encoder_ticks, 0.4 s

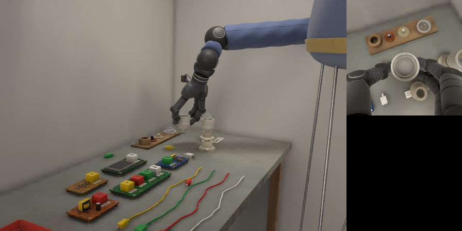R joints -53 49 41 120 -62 -50 -139, 335 -766 114, 25 -37 -89, -85 -53 -2, 46, tips 0 -35 176, 15 34 178, -15 34 177. Torso joints 902. Base. Camera 528 583 408, -11 -97 -20, -99 11 2
1444,2604,2516,3417,1346,1484,462,46,0,-35,176,15,34,178,-15,34,177,902,0,0,2048

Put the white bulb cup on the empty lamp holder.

1447,2551,2538,3427,1310,1466,476,32,0,-22,173,15,24,176,-15,24,175,901,0,0,2048
